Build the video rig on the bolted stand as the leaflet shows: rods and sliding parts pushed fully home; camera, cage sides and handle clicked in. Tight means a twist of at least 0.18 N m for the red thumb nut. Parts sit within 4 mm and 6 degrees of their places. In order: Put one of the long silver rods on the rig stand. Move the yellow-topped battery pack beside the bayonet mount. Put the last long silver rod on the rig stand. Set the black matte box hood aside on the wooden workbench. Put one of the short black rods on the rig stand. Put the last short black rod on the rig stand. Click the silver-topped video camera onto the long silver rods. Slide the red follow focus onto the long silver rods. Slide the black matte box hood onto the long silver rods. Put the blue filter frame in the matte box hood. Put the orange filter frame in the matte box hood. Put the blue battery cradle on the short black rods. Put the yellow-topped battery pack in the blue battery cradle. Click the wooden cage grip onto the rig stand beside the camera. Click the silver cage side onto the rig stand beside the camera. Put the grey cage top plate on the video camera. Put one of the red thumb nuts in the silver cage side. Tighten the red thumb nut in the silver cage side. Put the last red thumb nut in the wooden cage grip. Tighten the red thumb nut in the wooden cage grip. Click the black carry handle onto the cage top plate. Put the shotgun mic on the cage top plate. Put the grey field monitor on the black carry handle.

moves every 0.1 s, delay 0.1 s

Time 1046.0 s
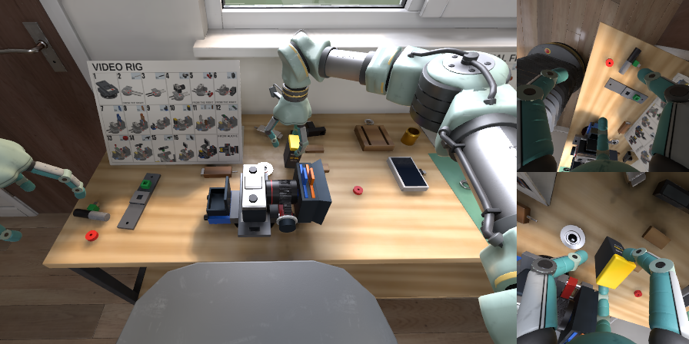C550 R520610371500600500600500501061t500466647i534521648m465521648e569542321 L397590307501600500422500563111t500564647i555468647m445468647e356541250 E499549

Ri483495495m517494495
Ri482494495m518494495
Rm519494495
Ri481495494m520495494
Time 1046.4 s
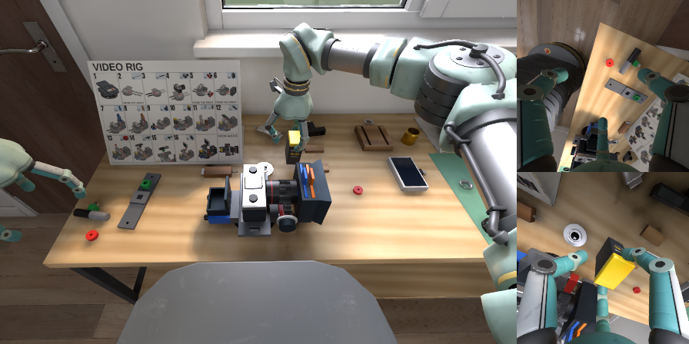C550 R520607372500600500600500501059t500466647i534519648m466519647e569539321 L397590307501600500422500563111t500564647i555468647m445468647e356541250 E499549

Ri480495494m521495494
Ri479495494
Ri478496494m522495494
Ri477496493m523495493
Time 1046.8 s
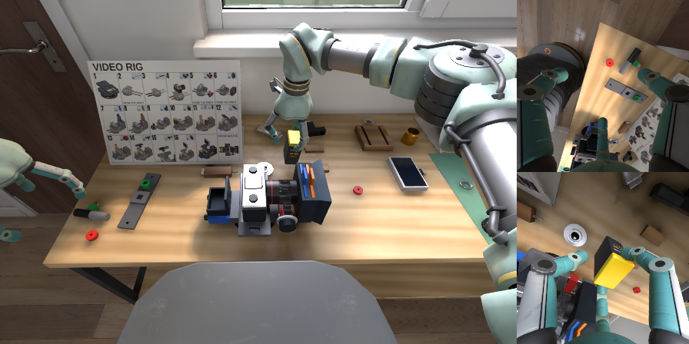C550 R520607372500600500600500501058t500466647i534517647m466518647e569539321 L397590307501600500422500563111t500564647i555468647m445468647e356541250 E499549

hold
Ri476496493m524495493
R497492499i475496492m525495492
R490482500i474495492m526495492
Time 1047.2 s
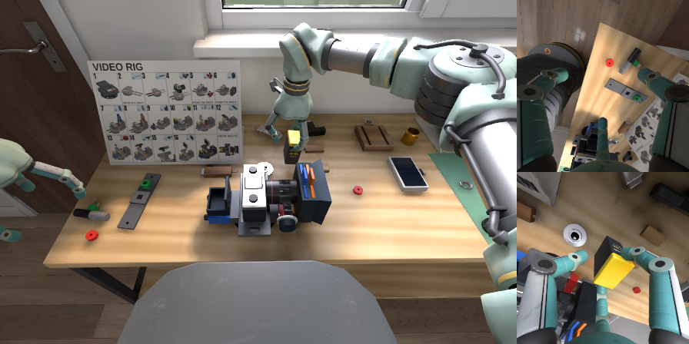C550 R520607372500600500600500501058t500466647i534517647m466517647e569539321 L397590307501600500422500563111t500564647i555468647m445468647e356541250 E499549

R481468501500500499500
R473457501i473495491m527495491
R467452495i472495491m528495491
R464451486500500499500i471495491m529495490
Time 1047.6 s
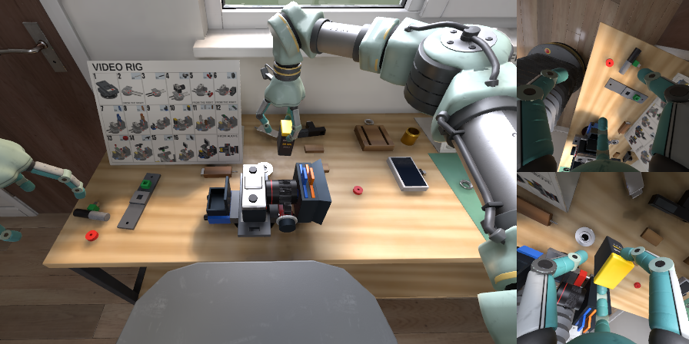C550 R513597372501600500600499501057t500466647i534517647m466517647e563534321 L397590307501600500422500563111t500564647i555468647m445468647e356541250 E499549

R463456475i470495490
R464462465500500499500m530495490
R465467458500500499500i469495490m531495489
R466469454i468495489
